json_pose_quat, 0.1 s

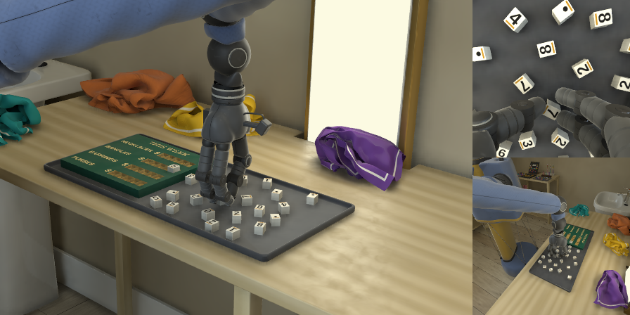R 525 -554 40, 0 0 -100, -96 28 0, 12, tips 0 -18 177, 15 14 177, -15 18 179. Base. Camera -769 -947 629, 90 26 -36, 29 -96 2
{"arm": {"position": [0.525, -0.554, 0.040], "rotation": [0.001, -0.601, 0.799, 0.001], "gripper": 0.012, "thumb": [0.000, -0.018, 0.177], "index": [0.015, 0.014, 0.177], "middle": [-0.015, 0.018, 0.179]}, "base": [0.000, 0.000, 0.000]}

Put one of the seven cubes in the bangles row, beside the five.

{"arm": {"position": [0.529, -0.550, 0.056], "rotation": [0.001, -0.573, 0.820, 0.002], "gripper": 0.000, "thumb": [0.000, -0.016, 0.176], "middle": [-0.015, 0.014, 0.178]}}
